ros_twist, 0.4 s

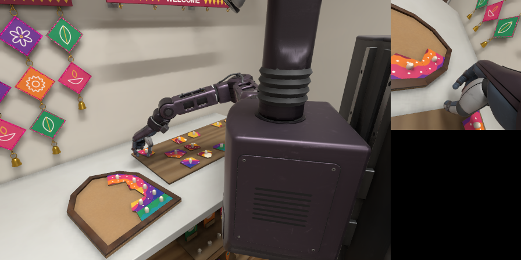R 472 -352 829, 4 1 -100, 95 30 4, 15, tips 12 20 104, 12 59 105, 5 37 62, -9 34 55, -18 33 50. Base. Camera 89 328 1255, 23 -88 -40, -97 -24 -3

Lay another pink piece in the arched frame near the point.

twist: {linear: {x: -0.162, y: -0.189, z: 0.002}, angular: {x: 0.00, y: -0.01, z: -1.15}}
gripper: {position: 0.015}
thumb: {thumb_x: 0.000, thumb_y: 0.000, thumb_z: 0.000}
index: {index_x: 0.000, index_y: 0.000, index_z: 0.000}
middle: {middle_x: 0.000, middle_y: 0.000, middle_z: 0.000}
ring: {ring_x: 0.000, ring_y: 0.000, ring_z: 0.000}
little: {little_x: 0.000, little_y: 0.000, little_z: 0.000}
cmd_vel: {linear: {x: 0.000, y: 0.000}, angular: {z: 0.000}}
